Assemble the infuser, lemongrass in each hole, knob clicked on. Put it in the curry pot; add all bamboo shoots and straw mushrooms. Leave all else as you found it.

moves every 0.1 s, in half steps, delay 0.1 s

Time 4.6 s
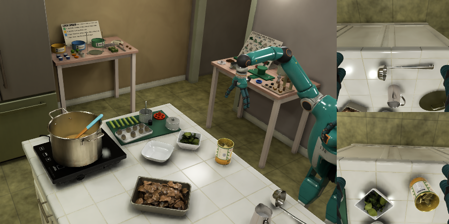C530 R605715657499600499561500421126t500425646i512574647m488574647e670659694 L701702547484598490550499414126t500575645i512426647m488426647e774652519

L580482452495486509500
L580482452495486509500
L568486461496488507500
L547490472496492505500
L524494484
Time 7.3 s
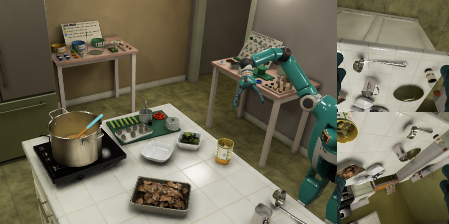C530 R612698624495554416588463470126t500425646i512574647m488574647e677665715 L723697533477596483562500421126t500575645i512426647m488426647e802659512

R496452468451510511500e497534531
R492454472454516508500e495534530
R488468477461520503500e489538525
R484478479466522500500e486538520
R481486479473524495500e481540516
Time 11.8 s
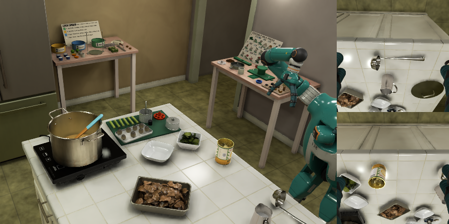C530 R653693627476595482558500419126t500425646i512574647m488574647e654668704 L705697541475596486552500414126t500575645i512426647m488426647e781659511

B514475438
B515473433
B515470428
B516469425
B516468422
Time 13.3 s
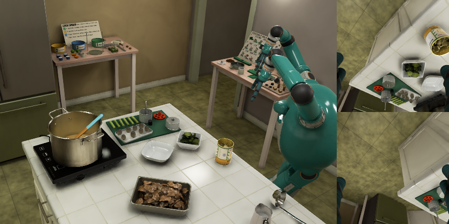C530 R654693745471595507476500403126t500425646i512574647m488574647e711668793 L623698650473596509468500405126t500575645i512426647m488426647e652659569

B512480450
B510483457
B508485464
B506489472
B504492480
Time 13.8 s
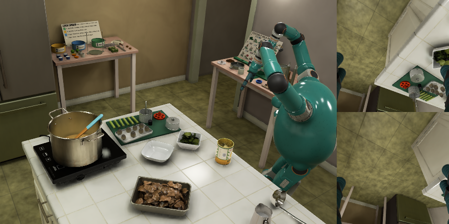C530 R665693765472595512460500408126t500425646i512574647m488574647e732668804 L619698676475596513453500412126t500575645i512426647m488426647e632659595

R500498497 B503495488
hold
B504499500
B509496501
B515492500
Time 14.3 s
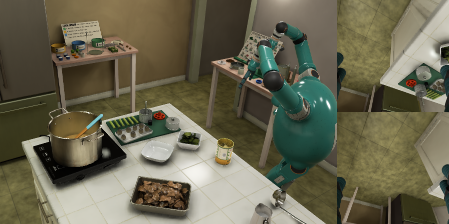C530 R669693769473595513457500410126t500425646i512574647m488574647e736668806 L619697683475596515450500414126t500575645i512426647m488426647e629659602

B521489500
R498502506498500499500 B527486500
B532484500
B537482500
B542479500
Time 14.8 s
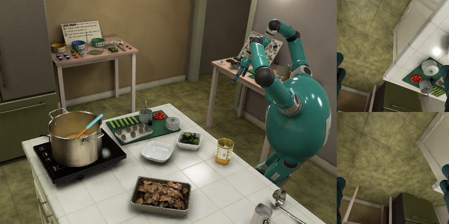C530 R660693783473596513457500410126t500425646i512574647m488574647e728668818 L610697696475596515450500414126t500575645i512426647m488426647e621659613

R499502504 B546477500
B549475500
B553473500
B556472500
B558471500
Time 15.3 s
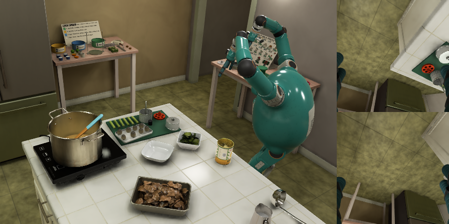C530 R643693809473596513457500410126t500425646i512574647m488574647e712668843 L593697722475596515450500414126t500575645i512426647m488426647e605659638

B560470499
B562469499
B564468500
B564468501
B564468500
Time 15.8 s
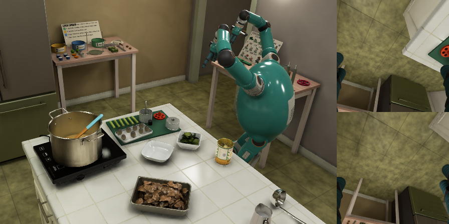C530 R622693841473596513457500410126t500425646i512574647m488574647e692668875 L572697755475596515450500414126t500575645i512426647m488426647e584659670

B563468500
B562469500
B560470500
B558471500
B556472500
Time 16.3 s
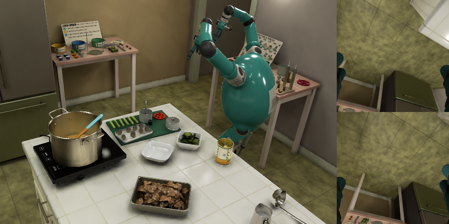C530 R601693874473596513457500410126t500425646i512574647m488574647e671668907 L551697787476596515450500414126t500575645i512426647m488426647e563659703

B553474500
B549476500
B545477500
B541479500
B536482500
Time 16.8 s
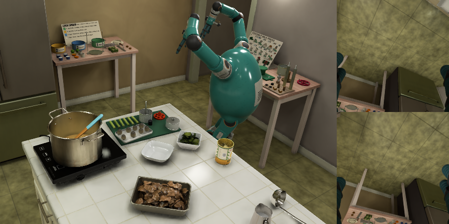C530 R585693898473596513457500410126t500425646i512574647m488574647e653668934 L535698811476596515450500414126t500575645i512426647m488426647e546659730

B531485500
B526487500
B521489500
B515492500
B509496500
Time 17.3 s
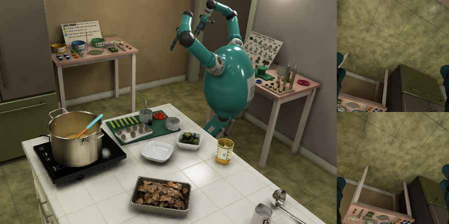C530 R575693914473596513457500410126t500425646i512574647m488574647e643668950 L525698827476596515450500414126t500575645i512426647m488426647e536659745

B504498500
B505498506
B511495516
B520491528
B529487538
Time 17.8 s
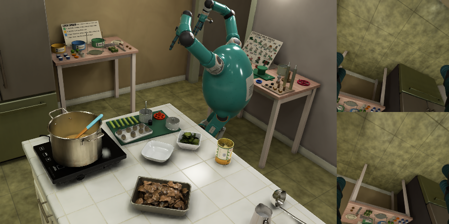C530 R570693915473595512460500408126t500425646i512574647m488574647e638668954 L523697827475596514452501412126t500575645i512426647m488426647e535659747

B536484548
B542481557
B548479564
R497500500 B552478570
B555478574
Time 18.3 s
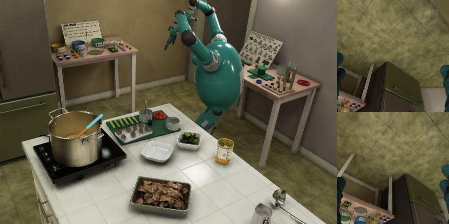C530 R537693923471595506480500402126t500425646i512574647m488574647e599668973 L510697827472596509472500404126t500575645i512426647m488426647e538659750

B557477576
B557477576
B556477575
B554478572
B550479568
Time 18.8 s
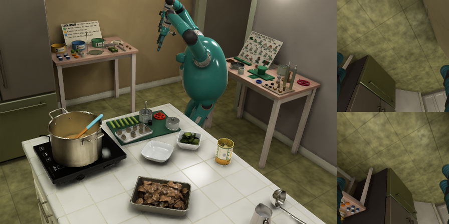C530 R491693920471596497509500400126t500425646i512574647m488574647e536668986 L492697820471596500501500400126t500575645i512426647m488426647e542659755

B545481561
B539484553
B533486545
B526489535
B517492524
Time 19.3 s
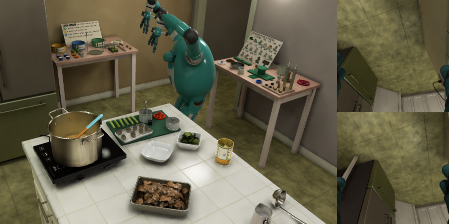C530 R459693910472596491530500404126t500425646i512574647m488574647e487668983 L481698812472596494522500402126t500575645i512426647m488426647e545659759

B508495512
B504497506
B507496510
B515493521
B524488533
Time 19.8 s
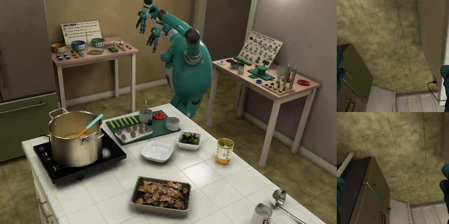C530 R453693906472595490535500406126t500425646i512574647m488574647e474668981 L481697810472596493527501404126t500575645i512426647m488426647e545659761

B532484544
B539481553
B544479561
B548477567
B552476572
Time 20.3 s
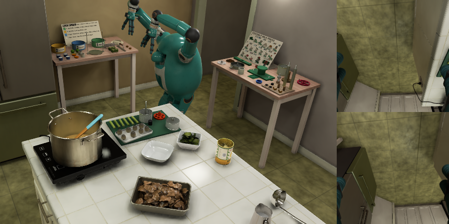C530 R427693890475595484552500415126t500425646i512574647m488574647e437668969 L473697802474596487545500411126t500575645i512426647m488426647e546659765

B555476575
B556475576
B555475576
B553476574
B550477569
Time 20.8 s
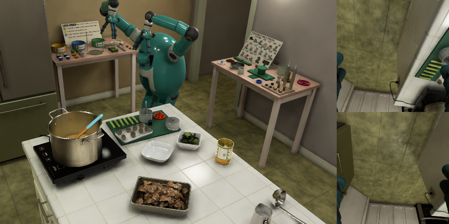C530 R395693858481596478575500433126t500425646i512574647m488574647e383668937 L464697786479596481569500428126t500575645i512426647m488426647e546659773

B546479564
B541481557
B534484548
B527487539
B520490528
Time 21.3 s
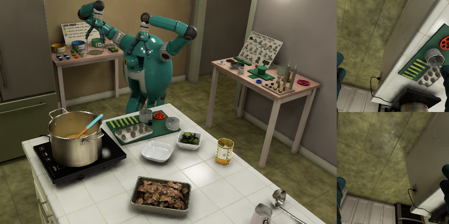C530 R379693830486596475587500450126t500425646i512574647m488574647e348668901 L462698774484596477582500443126t500575645i512426647m488426647e544659779

B512493517
B505497507
B507496504
B518490508
B532483514
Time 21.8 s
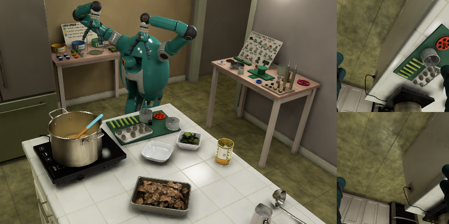C530 R376693821487595473590500456126t500425646i512574647m488574647e339668889 L462697771485596475586501449126t500575645i512426647m488426647e543659780

B543478518
B550475522
B553474524
B552474523
B548476521
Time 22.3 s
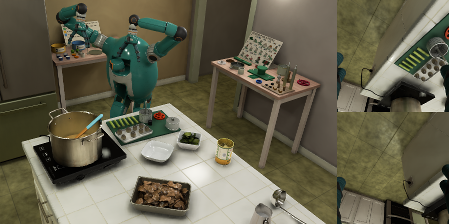C530 R355693798489596473593500463126t500425646i512574647m488574647e316668866 L445697755487596474590500456126t500575645i512426647m488426647e527659772

B541479518
B531484514
B519490509
B507496504
B501498506
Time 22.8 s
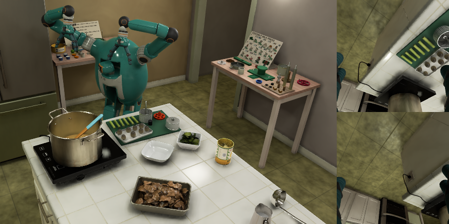C530 R341694781491596472595500468126t500425646i512574647m488574647e297668845 L433698743489596474592500461126t500575645i512426647m488426647e514659764

B502495515
B507490526
B511485536
B515481545
B517478554
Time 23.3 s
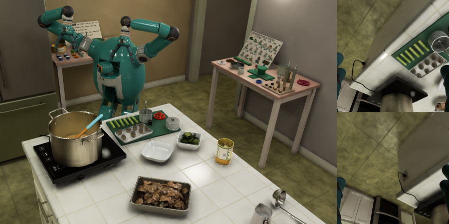C530 R342693774493596471597500477126t500425646i512574647m488574647e292668834 L437698744491596473595500469126t500575645i512426647m488426647e514659770

B519476561
B521474567
B522472571
B523470575
B524469577
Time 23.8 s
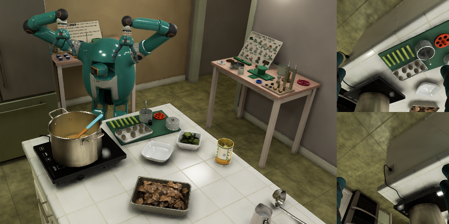C530 R343693750501596471600500502126t500425646i512574647m488574647e281668798 L443698745498596471600500494126t500575645i512426647m488426647e511659789

B524470578
B524470577
B524471575
B522472572
B520474567
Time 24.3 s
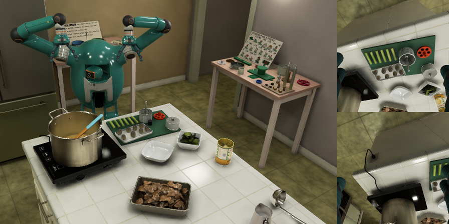C530 R351693726509596472596500529126t500425646i512574647m488574647e279668751 L449697748506596472598500521126t500575645i512426647m488426647e502659810

B519476561
B517479553
B514482545
B510486536
B507489527
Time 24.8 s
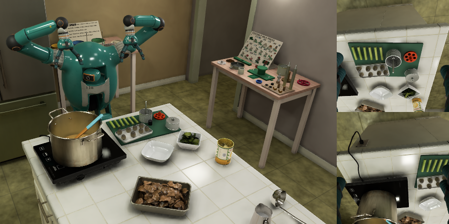C530 R364693707515596475586500551126t500425646i512574647m488574647e286668717 L453698751512596474590500544126t500575645i512426647m488426647e491659824

B505493517
hold
hold
hold
hold
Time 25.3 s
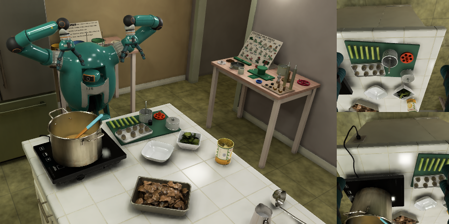C530 R367693705516596475584500554126t500425646i512574647m488574647e290668709 L454698752513596475588500547126t500575645i512426647m488426647e488659827

hold
hold
hold
hold
hold
hold
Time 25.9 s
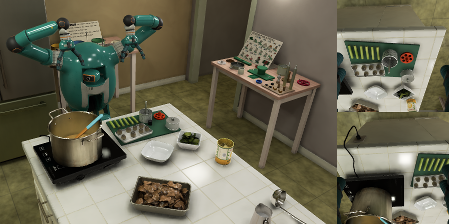C530 R366693705516596475584500554126t500425646i512574647m488574647e289668709 L454697753513596475588500547126t500575645i512426647m488426647e488659827

B501500500
B508504499
B520510497
B533516496
B543521495
B549524494
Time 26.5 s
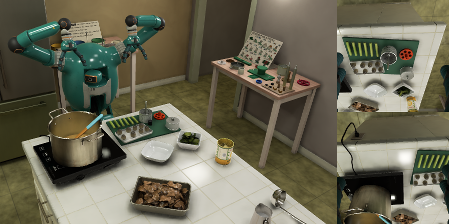C530 R372693700516595475584500554126t500425646i512574647m488574647e296668704 L460697748513596474588500547126t500575645i512426647m488426647e495659821

B550524494
B545521495
B536517496
B523511497
B510505498
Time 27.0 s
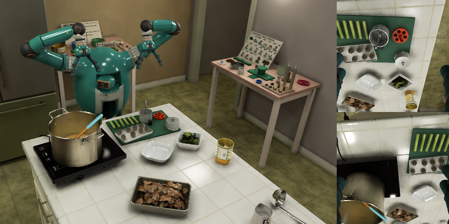C530 R394693682515596475585500552126t500425646i512574647m488574647e316668689 L483698728512596475589501545126t500575645i512426647m488426647e518659802

hold
hold
hold
hold
hold
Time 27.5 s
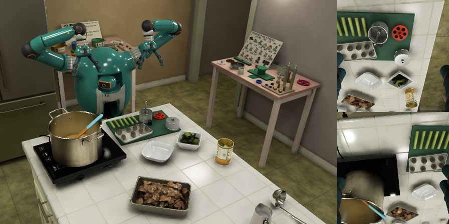C530 R394693682516595475586500552126t500425646i512574647m488574647e318668688 L484697727513596474590500544126t500575645i512426647m488426647e520659800

hold
hold
hold
hold
R496494486502502501500 L503508497500504500500t500497500i500504500m500504500
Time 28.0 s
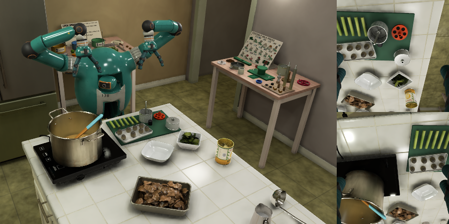C530 R395693681515596475586500552126t500425646i512574647m488574647e318668688 L484697726512596474590500545126t500575645i512426647m488426647e520659800

R490486468504506501500 L504518495503512500500t500488500i500512500m500512500
R481474442507512504500 L509530492504520498500t500488500i500512500m500512500
R475464421509516505500 L513542488507526498500t500490500i500511500m500511500
R472460410510518506500e517490499 L516552485507532498500t500493500i500511500m500511500
R471458407510520506500e525472508 L516554485507534498500t500494500i500511500m500511500
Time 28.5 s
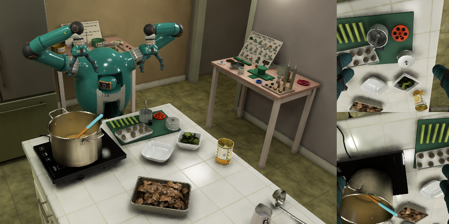C530 R391688669511597479590499544126t500425646i512574647m488574647e320668686 L486704725510597476595498531107t500563646i512439647m488439647e523661799

R472458410509520505500e531466510 L516554487507534498500t500494500i500511500m500511500
R472460419509518505500e538464511 L516554487507534498500t500494500i500511500m500511500
R478470436506514505500e535472509 L516554485507534498500t500493500i500511500m500511500
R487480457503508503500e526484504 L516554485507534498500t500492500i500511500m500511500
R493490481e512492502 L516552485507534498500t500491500i500512500m500512500
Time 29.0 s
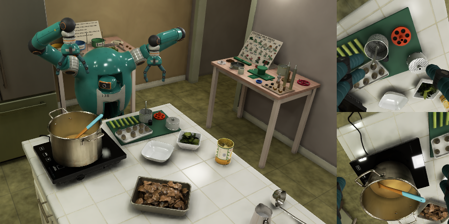C530 R384678648504599488596499530126t500425646i512574647m488574647e329660688 L490718721505598480600496502084t500555646i512453647m488453647e526667796

R498498496499502502500 L514554486507534498500t500491500i500512500m500512500
L513554485507534498500t500491500i500512500m500512500
L516556485507534498500t500492500i500512500m500512500
R501502498 L516554485507534498500t500489500i500511500m500511500
L514552486507534498500t500488500i500506500m500506500
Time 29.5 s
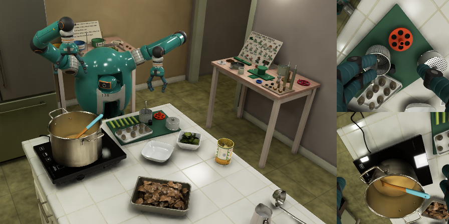C530 R382676645503599488596500527126t500425646i512574647m488574647e330659688 L494735717501599487594495466052t500541646i512472647m488472647e529672790

L516552485507534498500t500488500i500505500m500505500
L514554483507534498500t500487500
L514554483507534498500t500488496i500510497m500510497e502514470
L514554486507534498500t500496500i500501500m500501500e501512472
L514552486505532497500t500498500i500499500m500499500
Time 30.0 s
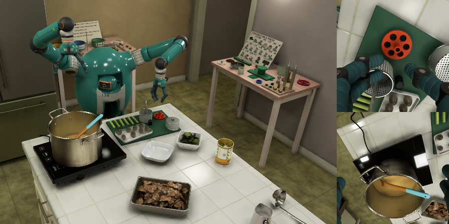C530 R383676644503599488596500527126t500425646i512574647m488574647e330659688 L499750713499600495577498437024t500523646i512481647m488481647e530677782

L513548488505530497500t500501501
L509532489504522498500
L505522494503514500500
hold
R500500500 L500502500500502500500
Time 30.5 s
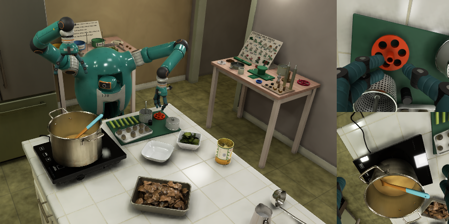C530 R382676644503599488596500527126t500425646i512574647m488574647e330659688 L502761710500600500560500420024t500521645i512481647m488481647e531681776

hold
L500500500
L500502500
L499510502
L496518502
L494526500
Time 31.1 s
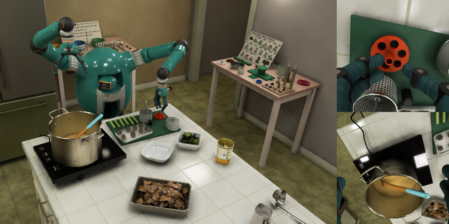C530 R382676644503599488596500527126t500425646i512574647m488574647e330659688 L502762710500600500559500419024t500521645i512480647m488480647e531682775

L494532500
L497530500
L500522500
L502516501
L500512500
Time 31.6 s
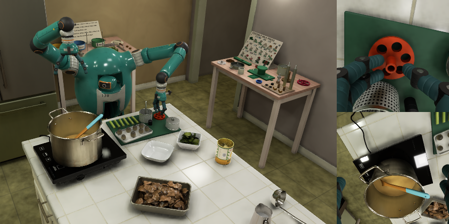C530 R383676644503599488596500527126t500425646i512574647m488574647e330659688 L501769710500600500559500419024t500521645i512480647m488480647e531684773

hold
L500502500
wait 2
Lt500496500i500505500m500505500
hold
Lt500496500i500505500m500505500
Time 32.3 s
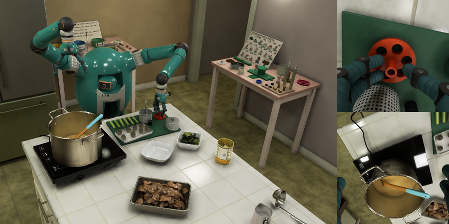C530 R382676645503599488596500527126t500425646i512574647m488574647e330659688 L501771710500600500559500419023t500521645i512481647m488481647e531685773

Lt500496500i500505500m500505500
Lt500496500i500505500m500505500
Lt500496500i500505500m500505500
Lt500496500i500505500m500505500
Lt500501500i500505500m500505500
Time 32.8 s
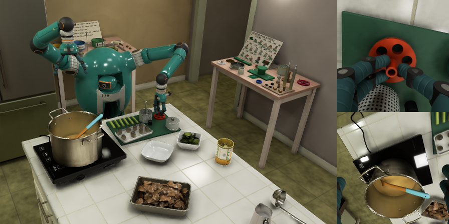C530 R382676644503599488596500527126t500425646i512574647m488574647e330659688 L501771710500600500559500419009t500515645i512488647m488488647e531685773

Lt500497499i500503499m500503499
Lt500490496i500507497m500506497
Lt500483493i500510495m500509495
Lt500484493i500511495m500511495
L500496500t500485493i500511495m500512495
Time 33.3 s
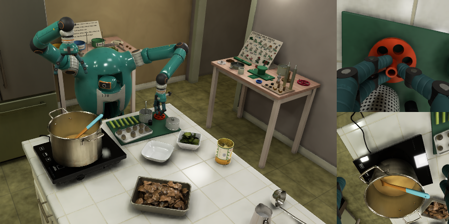C530 R383676644503599488596500527126t500425646i512574647m488574647e330659688 L501771710500600500559500419004t500512645i512492646m488491646e531685773

L500488500i500511495
L500470500500504500500
L497448500500508500500
L497426500500514500500e491468516
L497412500500518500500
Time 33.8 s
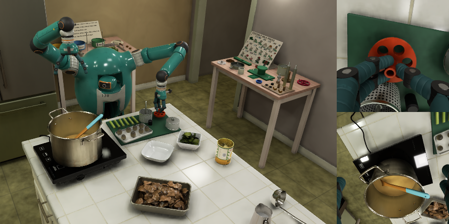C530 R383676644503599488596500527126t500425646i512574647m488574647e330659688 L500764710500600500557500418002t500511644i512493646m488491647e531683775

L497406500501522498500
L496404499501522498500
L490414494500522500500
L478432489500522500500
L460458482500520500500
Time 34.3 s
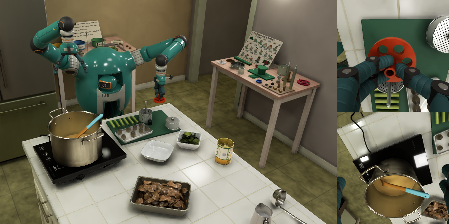C530 R383676645503599488596500527126t500425646i512574647m488574647e330659688 L499739709500600500539500408002t500511644i512493646m488491647e528675778

L443482475500518500500e475482458
L434498473500518500500e470484448
L434504473500516500500e471486451
L446506477500512500500e477496456
L463506484500508500500e483498470
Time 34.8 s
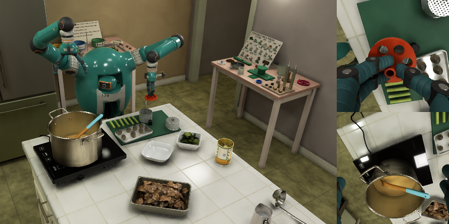C530 R382676644503599488596500527126t500425646i512574647m488574647e330659688 L486734704500600500524500403002t500511644i512493646m488491647e522670767

L481502492500506500500
hold
L498500499
L500500500
hold
